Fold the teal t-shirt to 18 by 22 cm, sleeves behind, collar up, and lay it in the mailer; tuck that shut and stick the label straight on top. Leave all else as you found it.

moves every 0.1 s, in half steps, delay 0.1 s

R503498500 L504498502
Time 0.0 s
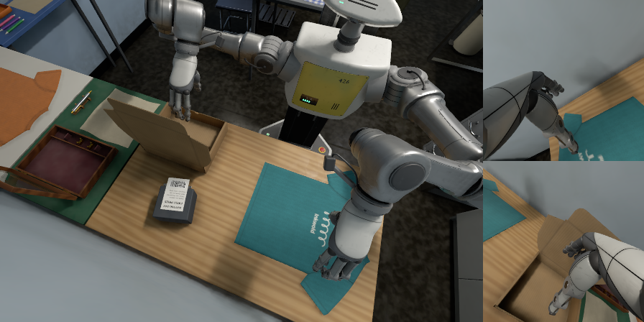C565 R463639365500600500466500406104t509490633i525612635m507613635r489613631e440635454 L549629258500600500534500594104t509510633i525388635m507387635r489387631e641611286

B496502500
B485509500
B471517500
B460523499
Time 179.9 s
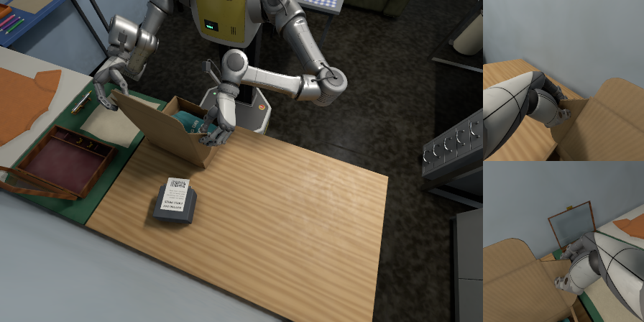C565 R402643367533565431410500457023t515531634i525570635m507570635r488570631e378682456 L473643335432564465454500589000t518456633i524441635m506439635r488435632e578642386

R493500503498484501500t500501500i500499500r500499500 Lt500492497
R491498505497484500500t500504500 Lt500491497
R491498505499484498500t500501500m500499500 Lt500492497
R493498503500484500500t500502500 Lt500492497
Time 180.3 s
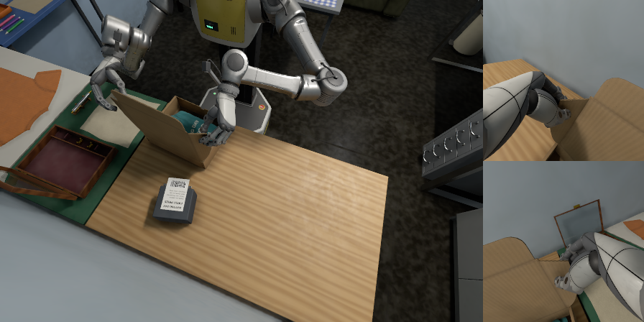C565 R401643368541564435415500447020t516533634i525569635m507569635r489570631e376683459 L473643335432564465454500589000t518456633i524441635m506439635r488435632e578642386

R493498503500484500500t500499500i500499500m500499500r500499500 Lt500492497
R493498503500484500500 Lt500492497
R493498503500484500500t500500501m500499500 Lt500492497
R495498504500486500500t500503500 Lt500492497
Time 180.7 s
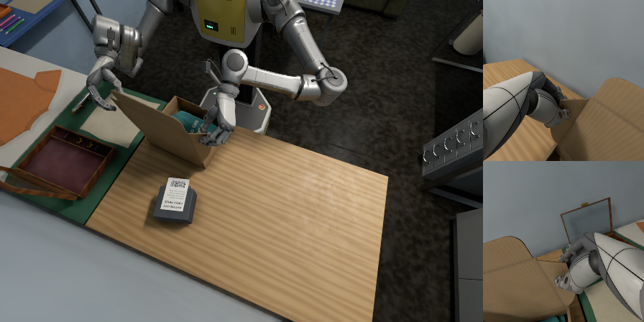C565 R400643368548564441422500437020t516533634i525568635m506568635r489569631e373682462 L473643335432564465454500589000t518456633i524441635m506439635r488435632e578642386

R495498504498490501500t500501500 Lt500492497
R497498503498492501500 Lt500492497
R497498503500494500500 Lt500492497
Lt500492497
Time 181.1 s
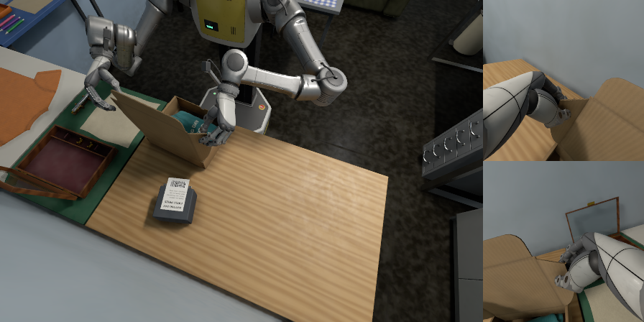C565 R399644368552565444428500431018t516534634i525568635m506568635r489569631e371682464 L473643335432564465454500589000t518456633i524441635m506439635r488435632e578642386

Lt500492498
R501498502 Lt500492498
Lt500492497r500502499
Rt500502500i500499500m500498500r500499500 Lt500492497
R501498502499500498500i500501500m500499500r500497500 Lt500492497
Rt501507498i500498499m500499499r500495500 Lt500492497
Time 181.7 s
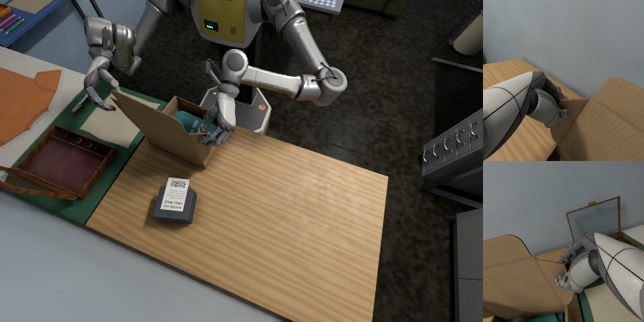C565 R399643368553564445428500431016t516535635i525568635m506566635r489567631e371682464 L473643335432564465454500589000t518456633i524441635m506439635r488435632e578642386

Rt500502500i500499500m500499500r500499500 Lt500492497
Rt500502500i500497500m500496500r500498500 Lt500492497
Ri500498501 Lt500492497
Ri500497500r500498500 Lt500492498
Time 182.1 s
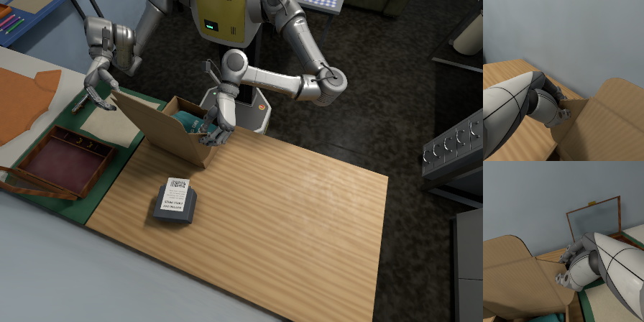C565 R399643368553564445428500431011t516538634i525566635m506564635r489565631e371682464 L473643335432564465454500589000t518456633i524441635m506439635r488435632e578642386

Rt500504499i500499500 Lt500492498
Rt501512496i499495498m500497499r500497500 Lt500492497
Rt500501500i500498500m500498500 Lt500492497
Ri500501500m500501500r500497500 Lt500492497
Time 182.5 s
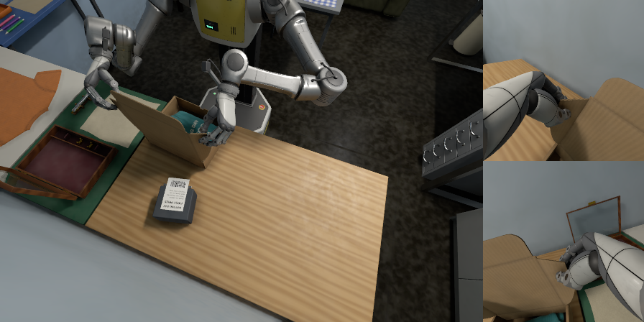C565 R399643368553564445428500431003t517543633i524562635m506562635r489561631e371682464 L473643335432564465454500589000t518456633i524441635m506438635r488435632e578642386

Rt500505498i500498499m500498499r500497500 Lt500492497
Rt501516494i499492497m500496498 Lt500492497
Rt502519493i499490497m500494498r500496499 Lt500492497i499504498
Rt500510497i499496499m500496499 Lt500492497
Rt500511496i499495498m499495498r500496498 Lt500492497
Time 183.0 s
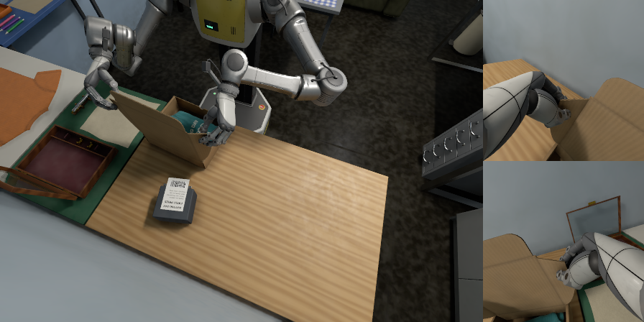C565 R399644368553564445428500431000t518546632i524560634m507561635r489560632e371682465 L473643335432564465454500589000t518456633i524441635m506439635r488435631e578642386

Rt501513494i499493497 Lt500492497
Rt501516493i499492497m499494497 Lt500492497
Rt501516493m500494497r500498499 Lt500492497
Rt501516493r500499500 Lt500492497
Rt501516493i499492497 Lt500492497r500502500
Rt501516493 Lt500492497
Rt501516493m500493497r500498499 Lt500492497
R501498502500502500500t501516493 Lt500492497r500503499
R503498503500506500500t501516493 Lt500492497m500505497
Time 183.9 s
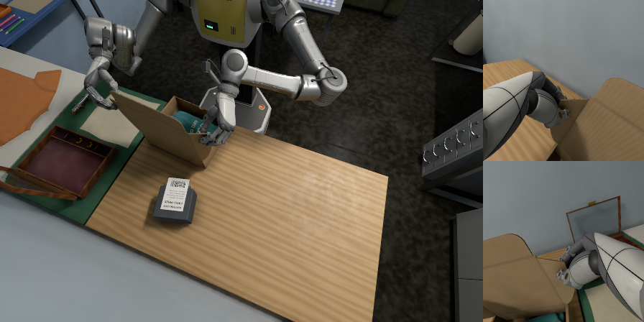C565 R399644368553564445428500431000t518546632i524559634m507561635r488558631e371682465 L473643335432564465454500589000t518456633i524441635m506439635r488435632e578642386

R503498507500510500500t500516493 Lt500492497
R506498508500514500500t500516493r500499500e503500495 Lt500492498
R506498508502516499500t500516493 Lt500491498m500504498
R506498508502518499500t500516493 Lt500491498
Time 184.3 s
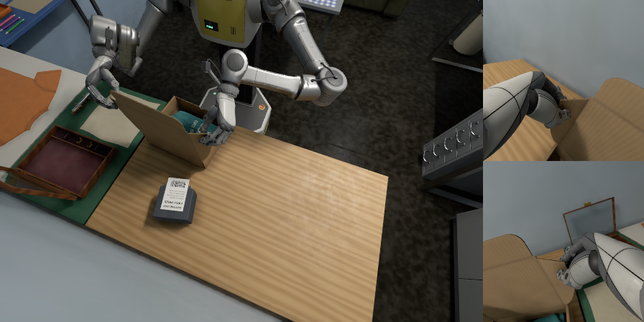C565 R399643369548564440422500437000t518546632i524559634m507561635r488558631e372682463 L473643335432564465454500589000t518456633i524441634m507439635r488435632e578642386

R508498507500520500500t500516493 Lt500491497
R509498508500522500500t500516493i499492497 Lt500492497
R509498508500522500500t500516493 Lt500492497
R509498508500524500500t500516493 Lt499492497
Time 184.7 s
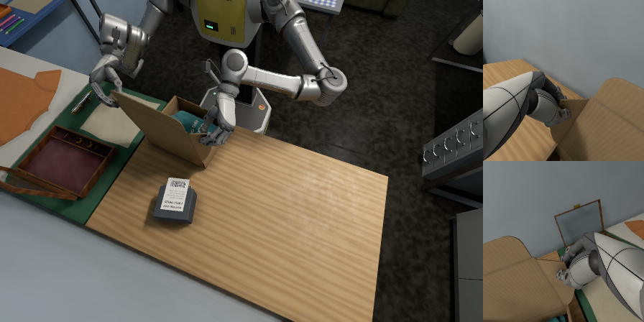C565 R400643370539564434414500450000t518545632i524559634m507561635r488559631e375683460 L473643335432564465454500589000t518455633i524441635m507438635r488435632e578642386

R509498508500524500500t500517493m499492496 Lt499492497
R511498507500524500500t500517493r501497499 Lt499492497
R511498507502524499500t500517493 Lt499492497
R509498505500524497500t500517493 Lt499492497
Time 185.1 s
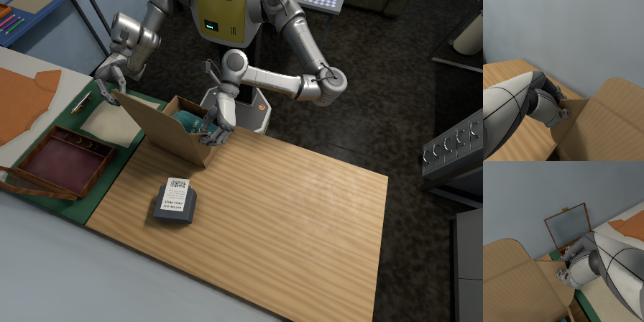C565 R401643371528564429407499463000t518545633i525559634m507562635r488560631e378682456 L473643335432564465454500589000t518455633i524441635m507438635r488435632e578642386

R514496504499522498500t500517493m499491496e502478480 Lt499492497
R517494502500518500500t500517493e419408498 Lt499492497
R511496501500518500500t500517493e374350509 Lt499492497
R499502506502516499500t500516493e405366510 Lt499493498i500506498
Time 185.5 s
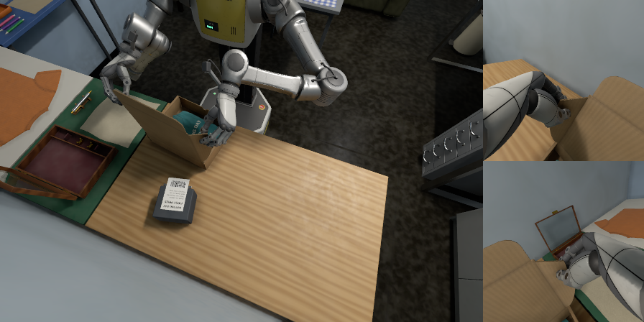C565 R404643371516564425402499478000t518545633i525559634m506562636r489561632e374674453 L473643334432564465454500589000t518454633i524440635m507438635r488436632e578642386

R499500508500510497500t500516493e454420506 Lt499493498
R502498506t500516493e481458502 Lt499493498
R505498503t500516493m500490495r500495498e490478500 Lt499492497
Rt500516493e499492498 Lt499492497
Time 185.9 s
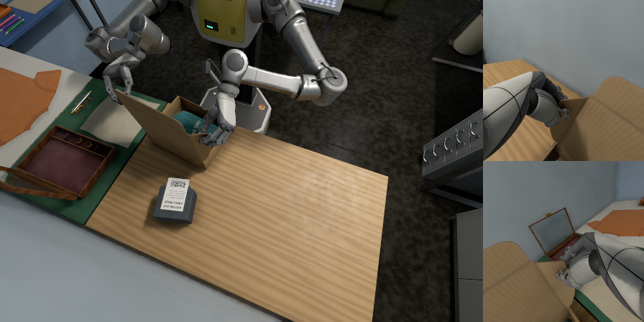C565 R404643372510564424401499487000t518545633i525558634m506562636r489561632e360653455 L473643335432564465454500589000t518455633i525440635m507438635r488436632e578642386

R501498502502500499500t500516493 Lt499492497
Rt500516493 Lt499493497
Rt500516493 Lt499493497
Rt500516494 Lt499493497
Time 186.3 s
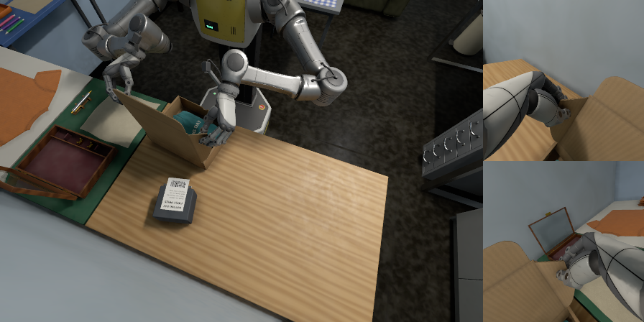C565 R404643372510565424401500487000t518545633i525558634m507562636r489561632e360652455 L473643335432564465454500589000t518455633i525440635m507438635r488436632e578642386

R503498500t500515494i499494497 Lt500487495i498509497m499506497
Rt500515494i499494498 L497498503500500497500t500485494i498510496m499507497r501503499
R503498497499502498500t500514494 Lt500484494
Rt500514495 L498498504500498500500t500485494
R503498497t500514495 Lt500485494
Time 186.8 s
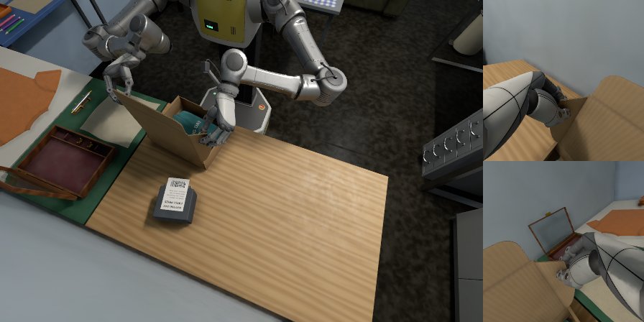C565 R404643372510564424401500487000t518545633i525559634m507562636r489561632e360652454 L473643335433565464454500589000t518454633i524440635m506439635r489436631e577642385

R502496496t500514495r500496498 L498498504500498500500t500485494i498511496
R503496495t500514495 L497498503500498500500t500485494
R503498495t500514495 L497498503500496500500t500485494
R503498495499502498500t500513495 Lt500486494i499511495
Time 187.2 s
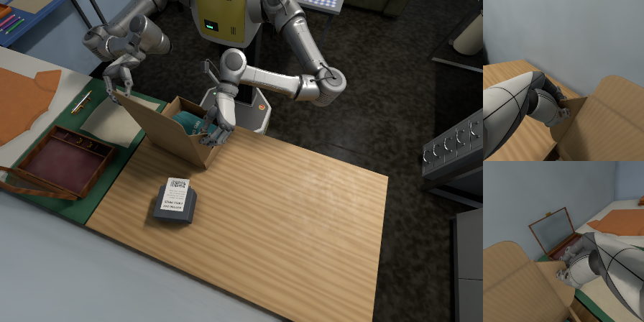C565 R404643371510564424401500488000t518545633i525559634m507562636r489561631e360652454 L473643334433565463452500588000t518454633i524440635m506439635r489437631e577642385

R503498495t500513495r500497499 L495498504500498500500t500486494
R505498493t500513495 L495498504500498500500t500486494
R505498493t500513495 L497498505500498500500t500486494
R505496493t500513495 L497498505500496500500t499486494
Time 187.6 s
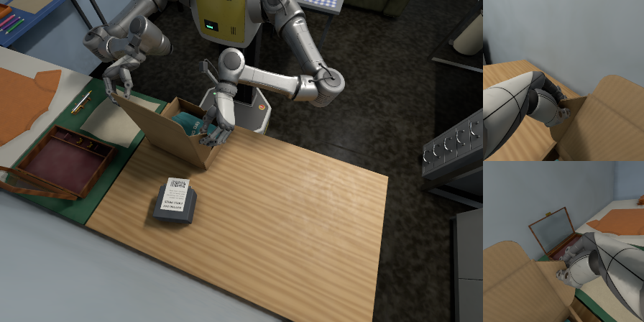C565 R404643370509564424401500489000t518545633i525559634m507562636r489561631e361652453 L473643334434565462450500587000t518453633i524440635m506439635r489437631e576642385

R505496493500502500500t500513495 L495498504t499486494i498512495
R504498492t500513495 L494498502500498500500t499486494
R504498492t500512495m498490495 L495498504500498500500t499486494
R505496493499500498500t500512495 L495498504500498500500t499486494
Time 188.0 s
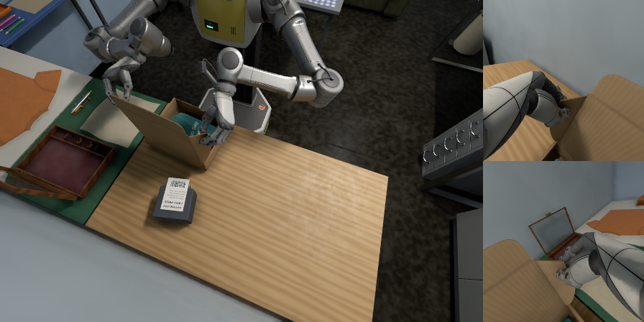C565 R404643368508565424401500490000t518546633i525559635m507562635r488560631e362651452 L472643334435565460448500586000t518453633i524440635m506439635r489437631e574642384

R505496493t500512495m499490495 L495498504500498500500t499486494r499501500
R505496493499502498500t500512495r500499500 L495498504500496500500t499486494
R505498493t500512495 Lt499486494
R505498493t500512495i498492497 L495498504500498500500t499486494
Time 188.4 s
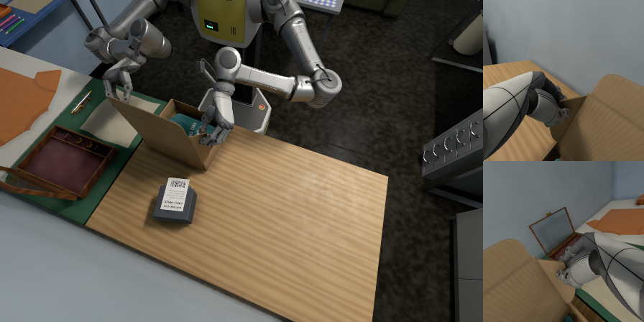C565 R405643366507564424400501491000t518546633i525559635m506561635r488559631e363651451 L472643334436565459446500584000t518453633i523440635m506439635r488437631e573642384

R505498493t500512495 L495498504t499486494r500502500
R505498493t500512495r501501501 L494498502500498500500t499486494
R505496493t499512495 Lt499486494
R503496495500500500500t499512495i499491496 L494498505500498500500t499486494r500502499
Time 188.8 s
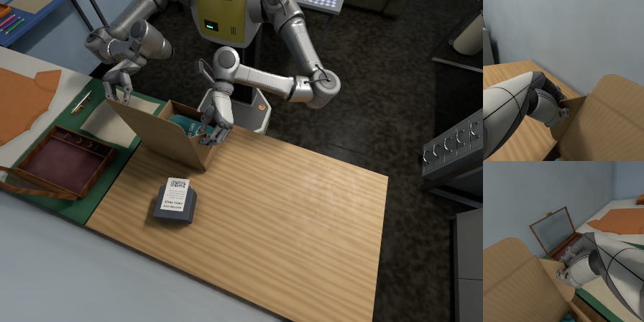C565 R405643365507564424400501491000t518546633i524560635m506561635r489558630e364651450 L472643334437565458445501583000t518453633i523440635m506439635r488438632e572642383

R505498496t499512495r500501501 Lt499486494
R505498496t499512495 L495496504500498500500t499486494
R505496496497500500500t499513495m500492496 L495496504t499486494
Rt499513495r500499500 Lt498486494
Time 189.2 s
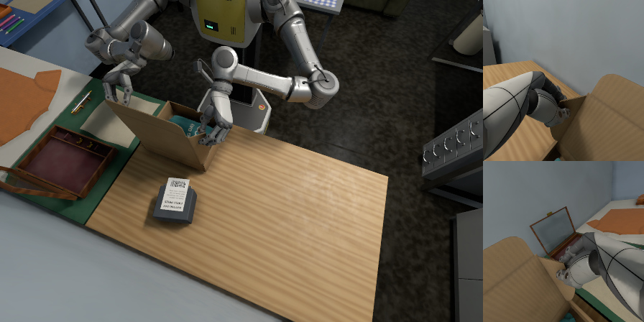C565 R405643364507564424400501492000t518545633i524560634m506560634r489559631e365651449 L472643334438565457443501582000t518454633i523440635m506439635r488438631e570642383

Rt499513495 Lt498486494
R503498500500500500500t499513495m499493497r500498500 Lt498486494
Rt499513495 Lt498486494
Rt499513495 Lt498486494
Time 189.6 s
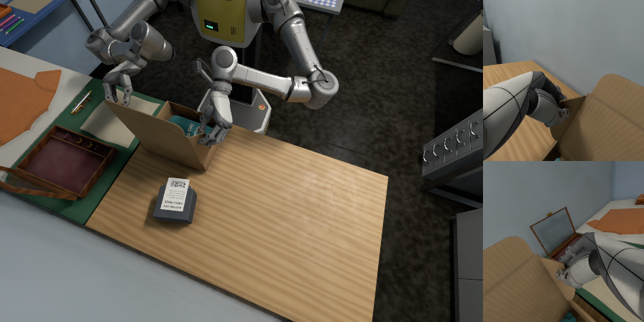C565 R405643363506564423400500492000t518545633i524560634m506560634r489559632e365651449 L471643334438565457443501582000t518454633i523440635m506439635r488438631e570642383

Rt499513495r500498499 Lt498486494
Rt499512495i499492497m500494497 Lt498487495i499510496
Rt499510496i499493497r500499500 L497498505501500502500t497489496r500501500
R506498501500498500500t498508497i499494498m500495498 L495498507t497491496i500509497m500505497
R507498502t498508497 L495498507t497491497m500505498e496498498
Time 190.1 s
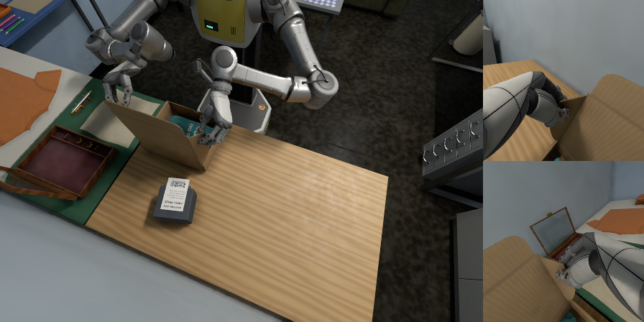C565 R405643363506564424400500492000t518545633i524560634m506559634r489558632e365651449 L471643334437565457443500582000t518454633i524440635m506439635r488438632e570642383

R508496501t498507498m500496498 L493496508t497492497m500504498e495494497
R508496501t498506498 L493496508t497492497
R507498499t498506498i500494498r500498499e500494497 L493496508t497493497i498508497
R507498499t498506498m500497499e500492497 L492498509t497493497
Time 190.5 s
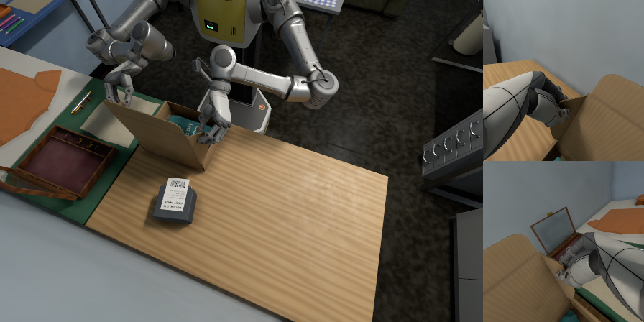C565 R406643363506564424400500492000t518545633i524561635m506559634r489557632e366651448 L471643335437565457443500582000t518454633i525440635m506439635r488438632e570642382

R508498501t498506498m500498499e505500496 L492496509t497493497
R508498501t498506498i499494498 L492496509t497494498i499507497m500503499r500502499
R508498501t498506498 L492498506t497494498
R508498501t498506498 L492498506t497494498
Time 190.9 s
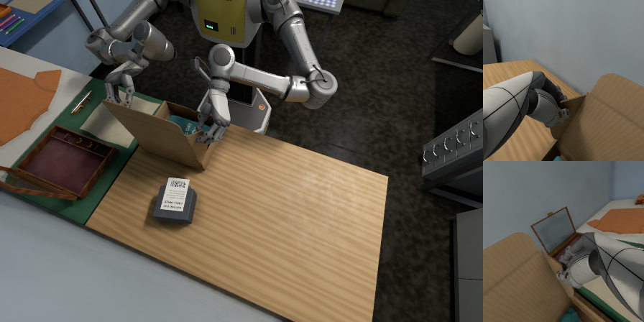C565 R407643363506564423400500492000t518544634i524562635m506559634r489556631e366650447 L470643336437565457443500582000t518454633i524439635m506439635r488439631e569642382

R508498501t499505498i500495498m500499499 L492498506t498495498i500506498m500502499r501500500
R511500501t500502500i500498500m500499500 L493498511498502501500t499498500i500502500m500501500r500500501
R513500503500496500500t500499500i500499500m500499500e499494498 L494498512t500501500i499500500m500499500r500499500
R513500503500494500500i500499500m500500499r500501500e496494501 L494498512498502501500i499500500
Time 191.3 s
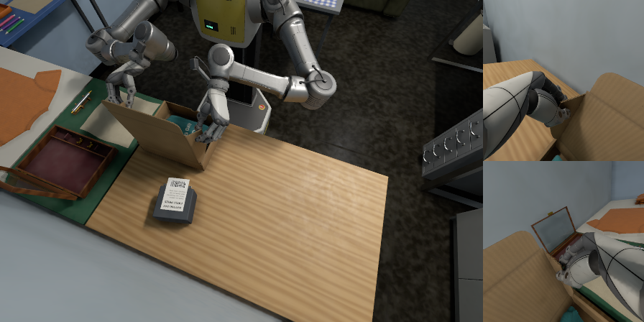C565 R408643363506564423400500492003t517543634i525565636m506560635r489556631e367650447 L469643337437564457443500582000t518454633i525437636m506438635r489439632e568642382

R510500502500492500500t500501499i500496499m500498499r500499500e500504503 L492498509498504501500t500500499i500503499m500502499r500501500
R508498501i500496499m500499500r500501500e503506500 L492498509i500503499m500502499r500501500
R510498500500494500500t500500499i499497499m500500499r500502500e500502500 L493498508500504500500t500501500i500503499m500501499r500499500
R511500501500492500500t500497500i499499498m500504499r500505500 L492498509500506500500t499505501i500499499m500496500r500495500
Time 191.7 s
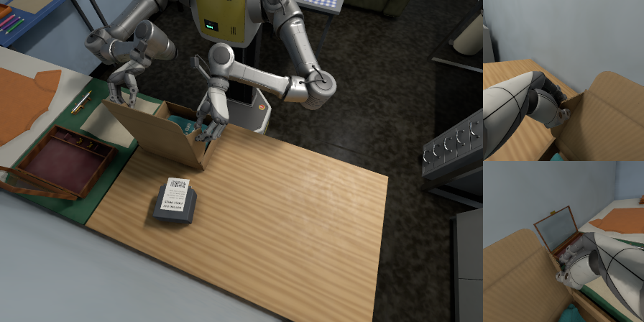C565 R410643364509564424401500489006t517542634i525568637m506561635r489556631e366650447 L468643338436564457444500583002t518455632i524435636m506437635r489439631e568642382

R511500501500490500500i499495498m500501500r500503500 L492498509500506500500i500502499m500498500r500496500
R511500501500492500500t499494500i500496497m500504500r500505500 L492498509500506500500t499507501i500500499m500496500r500495500
R510500502500492500500t499496500m500502500r500506500 L492498509500506500500t499504501i500502499m500498500r500498500
R511498501500490500500t499494500i500497497m500506500r500510500 L490498510500506500500t499507501i500500498m500495500r500496500
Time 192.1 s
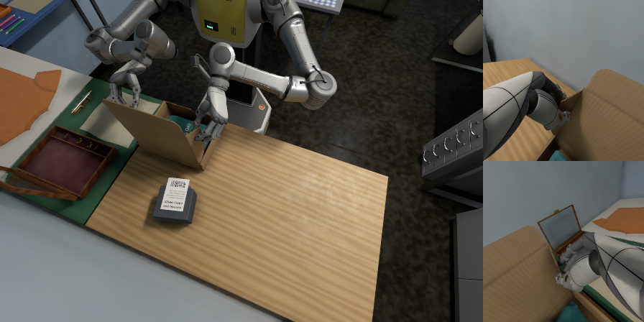C565 R412643364512564424401500484015t516537634i525573636m506564634r489561631e365650448 L467643339435564460447500585013t517461633i525430636m506432635r488434631e569643382

R511498501500490500500m500504501r500507501 L490498510500506500500t499504501i500503498m500497500r500498500
R511498501500492500500t499494500i500499498m500506501r500507501 L490498510500508500500t499506500i500501498m500495499r500495500
R508498501500492500500i500498499 L492496509500508500500m500498500r500498500
R508498501500490500500t499494501i500502500m500506501r500506500 L492496509500506500500t499506500i500500499m500497500r500495500
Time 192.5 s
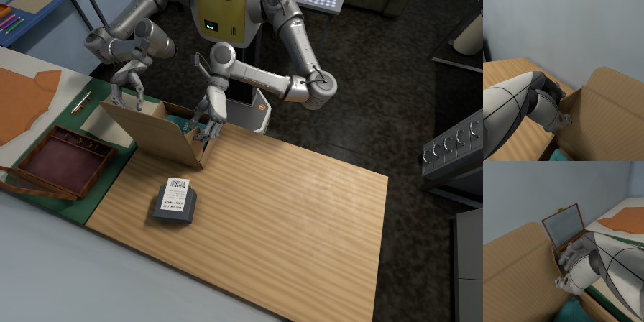C565 R414643364517564425402500478027t515530634i525575634m506571635r489572632e365650448 L466643341433564463451500587025t516468634i525426635m506427635r488429631e569643383

R508500501500490500500t499497500m500503500r500503500 L492496509498506501500r500497500
R507500502500492500500t499495500i500506501m500505500r500505500 L493496508498506501500t499506500i500496500m500496500r500494500
R507498502500492500500t500498500i500502501m500501500r500501500 L498498507500506500500t500502500i500498501m500499500r500498500
R507496502500492500500t499496500i500504501m500504500r500504500 L498498507t499504500i500495501m500497500r500496500
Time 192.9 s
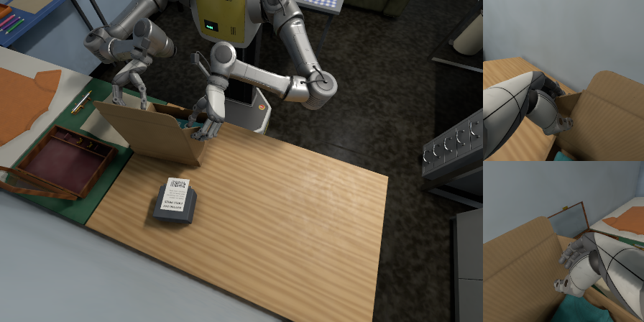C565 R416643364521564426404500473035t514526634i525578635m506576635r489577632e364650449 L464643342431564465455500589033t515474634i525424634m506424635r488424631e569643383

R507498502500494500500t500498500i500501500m500502500r500502500 L495498507500504500500t500502500i500499501m500499500r500499500
R507498502500494500500t499495500i500504500m500505500r500505500 L493498508500506500500t499505500i500496501m500496501r500496500
R507498502500494500500t500499500i500500501m500501500r500501500 L495498507t500501500i500500501m500499500r500499500
R505498503500494500500t499496500i500503500m500504500r500503500 L497498505500504500500t499504500i500497500m500497500r500497500
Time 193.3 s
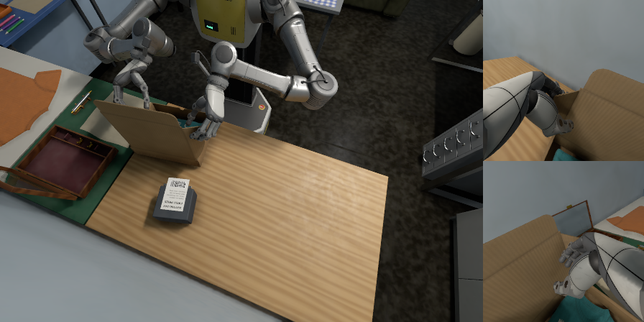C565 R417643363525565428405500468043t514522634i525581635m506580635r489581632e364651450 L463643343430564468458500591040t514477634i525421636m507421636r488420632e570643383

R504498502500494500500i500502500r500503500 L497498505500504500500t499504500i500496500m500496500r500496500
R503498503500494500500m500503500 L497498505500504500500
R501498502500494500500t500498500 L498498504500504500500
Re492496506
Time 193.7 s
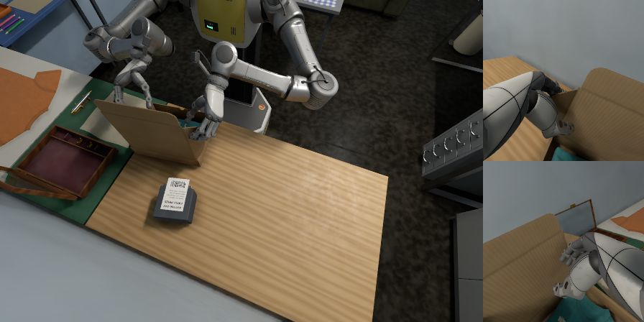C565 R418643364528565429407500464048t513519634i525583635m506583635r489584632e363651451 L463643344429564470460500592048t513481634i525417636m507417636r488416631e570643383

R501498502499496498500 L500498503500502500500
R501498502
hold
hold
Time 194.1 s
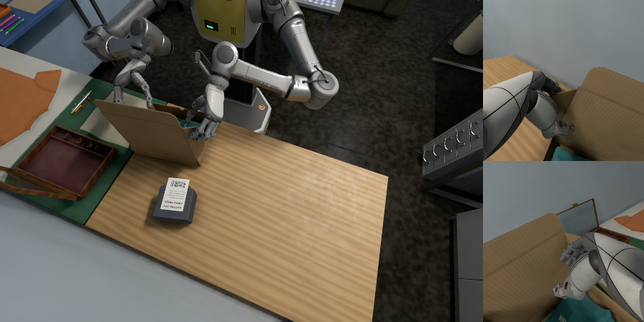C565 R418643363530564429408501461049t513518634i525583635m506583635r489584632e362650452 L463643344429564471462500592048t513481634i525417636m507416636r488416631e571643383

R499498508 L501500502m500501500
R497496513498498501500 L504500499t500499500i500502500m500502500r500502500
R495492519 L506498498
R493490526500496500500t500501500i500499500m500499500r500499500 L506498495t500498500i500503500m500502500
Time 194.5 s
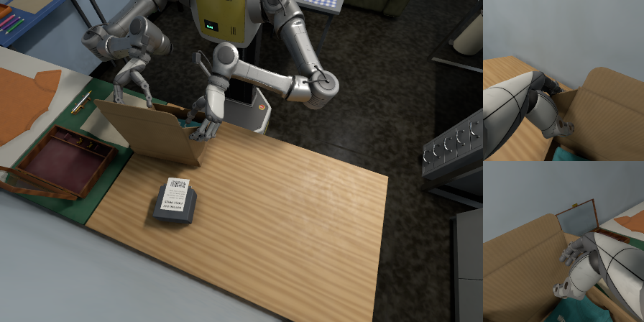C565 R418643365530564429408500461049t513518634i525583635m506583635r489584632e361650453 L463643344429564471462500592047t513481634i525418636m507418636r488417632e571643383

R489488534500494500500 L509498492498498501500t500497499i500503499r500502500e510496502
R486486537501494502500 L512498493t501491499i500506499m500503499r500504500
R482488538501492502500t500501500 L512498493499498498500t500498500i500503500m500503500
R481490533500492500500r500499500 L509500492499496498500t500498500m500501500r500504500
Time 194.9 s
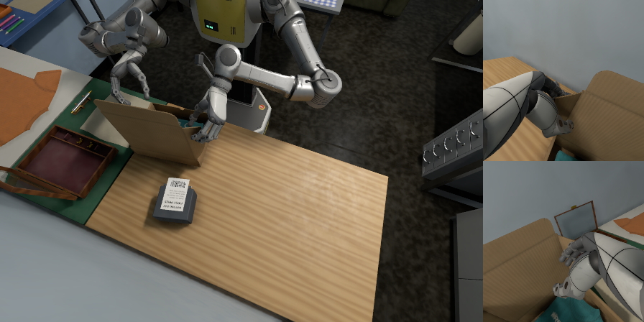C565 R416640372533564431410500457048t513519634i525583635m506582635r489583632e357650457 L465643342429564470461500592037t514475634i525423635m507420635r488420632e573643384

R476492527500492500500i500499500m500499500e470496542 L506500495t500492498i499505499m500504499r500503500
R471496521500490500500t500501500e468492546 L503498497500498500500t500499500i500503500m500503500r500503500
R465498518499486498500t500505500i500497500m500499500 L502498499i500501500m500500501
R460498514499482498500t500501500i500499500 Lt500497500i500503500m500501500r500503500
